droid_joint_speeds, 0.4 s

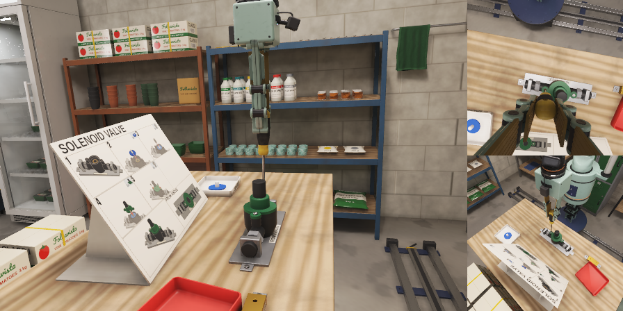R joints -17 25 112 0 42 -165, 669 199 256, 0 0 -100, -4 100 0, 32. Torso joints 162. Camera 520 949 362, 27 -93 -23, -96 -27 -6

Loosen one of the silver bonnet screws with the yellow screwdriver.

[0.00, -0.02, -0.02, 0.00, 0.04, 0.99, 0.87, 0.000]
